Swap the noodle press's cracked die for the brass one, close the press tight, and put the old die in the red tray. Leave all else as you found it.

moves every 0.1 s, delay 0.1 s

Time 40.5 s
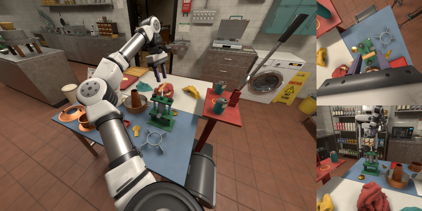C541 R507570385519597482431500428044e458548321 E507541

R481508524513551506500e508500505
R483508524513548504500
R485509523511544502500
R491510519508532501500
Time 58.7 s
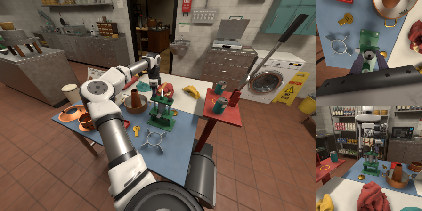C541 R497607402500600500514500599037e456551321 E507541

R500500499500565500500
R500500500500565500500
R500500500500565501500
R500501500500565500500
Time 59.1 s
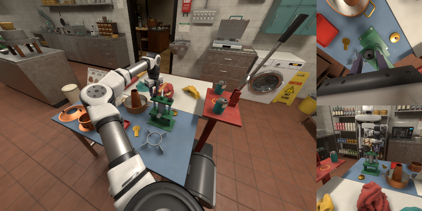C541 R497607402500600500586500551037e455554322 E507541

R500500500500565500500
R500500500500565500500
R500500500500565501500
R500500500500565501500
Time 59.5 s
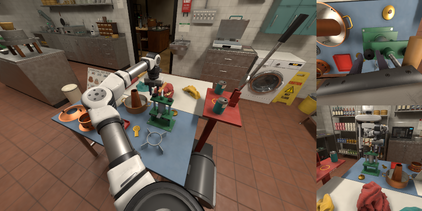C541 R497607402500600500597500475037e454558323 E507541

R500501500500565500500
R500501500500564500500
R500500500500564500500
R500500500500565500500
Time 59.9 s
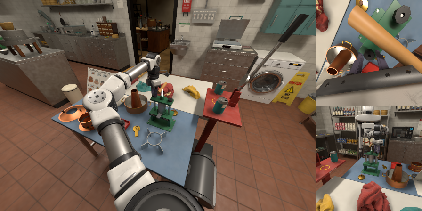C541 R497607402500600500531500405037e454560323 E507541

R500500500500565500500
R500500500500565500500
R500500500500565500500
R500500500500561500480
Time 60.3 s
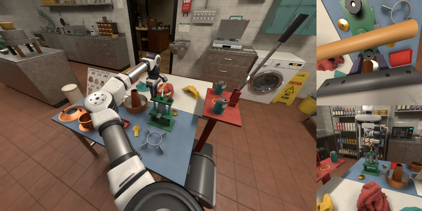C541 R497607402500600500445500417037e454563324 E507541

R500500500500540501500
R500500500500517501500
hold
hold
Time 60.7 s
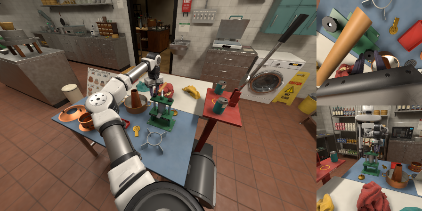C541 R497607402499600500413499451029e454564324 E507541

hold
R500500500500496500500
R500500500500475500500
R500500500500452499500
R500500500500438499500
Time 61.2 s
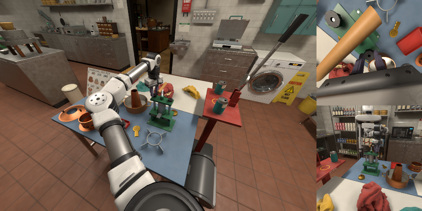C541 R497607402500600500425499433029e454563324 E507541

R500500500500435500500
R500500500500435500500
R500500500500435500500
R500500500500435500500e499499498
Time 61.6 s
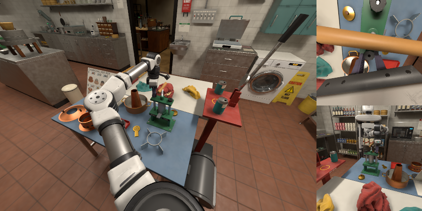C541 R497607402500600499494499400029e454561324 E507541

R500500499500435500500
R500500499500435500500
R500500499500435500500
R500500499500435500500
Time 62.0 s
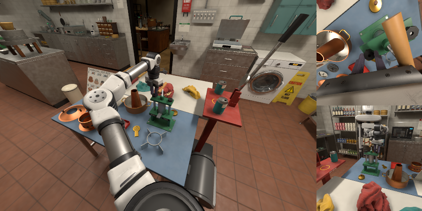C541 R497607402500600500581500442029e454560323 E507541

R500500499500435500500
R500500499500435500500
R500500499500435500500
R500500499500435499500
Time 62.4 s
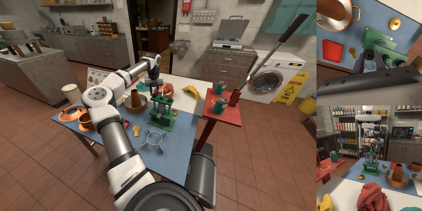C541 R497607402500600500596500527029e455557323 E507541

R500500499500435499500
R500500500500435500500
R501500500500435500500
R501500500500435499500
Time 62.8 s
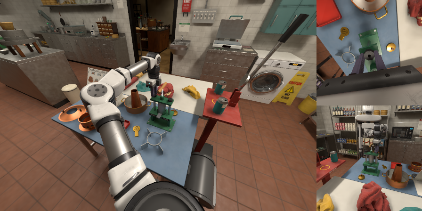C541 R497607402500600500539500592029e456554322 E507541

R500500500500435500500
R500500500500435500500
R500500500500439500510
R500500500500460500508
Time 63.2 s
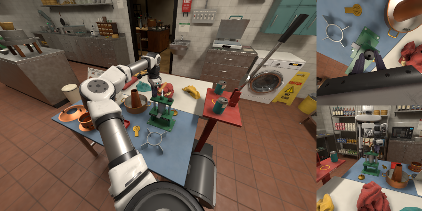C541 R497607402500600500462500593029e457549321 E507541

R500500500500483500500
hold
hold
hold
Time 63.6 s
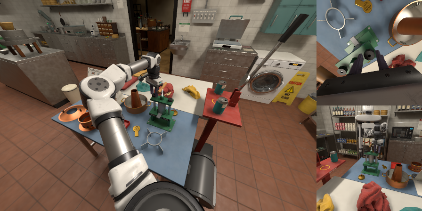C541 R497607402500600500432500573037e458548321 E507541

R500500500
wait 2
R500500500500525500500
R500500500500550500500
R500500500500564500500
R500500500501565500500
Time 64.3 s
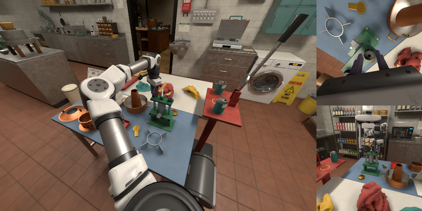C541 R497607402500600500459500591037e457549321 E507541

R500501500501565500500
R500500500500565501500
R500501500500565501500
R500500500500565500500
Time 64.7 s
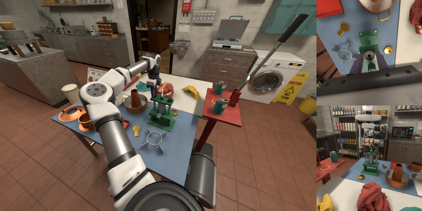C541 R497607402500600500545500589037e455553322 E507541

R500500500500565500500
R500500500500565500500
R501500500500565500500
R500501500500565500500
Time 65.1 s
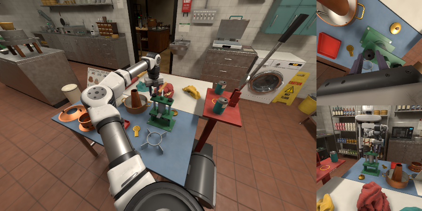C541 R497607402500600500598500520037e455557323 E507541

R500500500501565500500
R500500500501565501500
R500500500500565501500
R500500500500565500500
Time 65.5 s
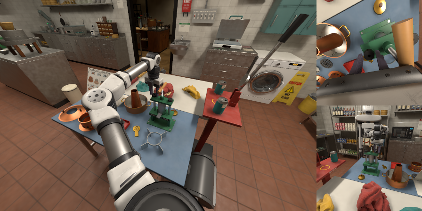C541 R497607402500600500577500436037e454559323 E507541

R500501500500565500500
R500501500500565500500
R500500500500565501500
R500500500500564501500
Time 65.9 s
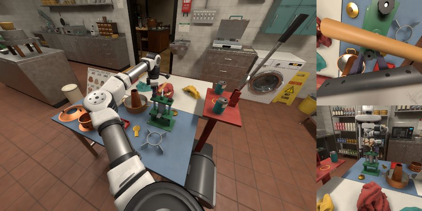C541 R497607402500600500497500400037e454562324 E507541

R500500500500565500500
R500500500500561500480
R500500500500540500500
R500500500500517500500
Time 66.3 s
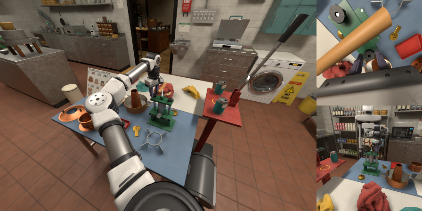C541 R497607402500600500421500438037e454564324 E507541

R500500500
hold
hold
R500500500500496500500
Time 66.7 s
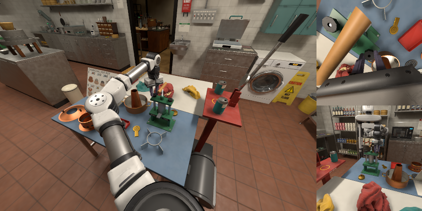C541 R497607402500600500413500451028e454564324 E507541

R500500500500475500500
R500500500500451500500
R500500500500438500500
R500500499500436500500
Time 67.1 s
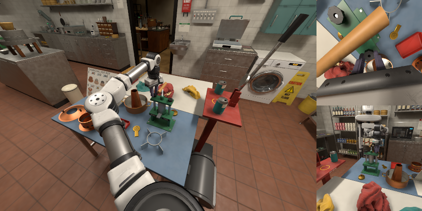C541 R497607402500600500433500426028e454563324 E507541

R500500499500435500500
R500500500500435499500
R500500500500435499500
R500500500500435499500e500498500
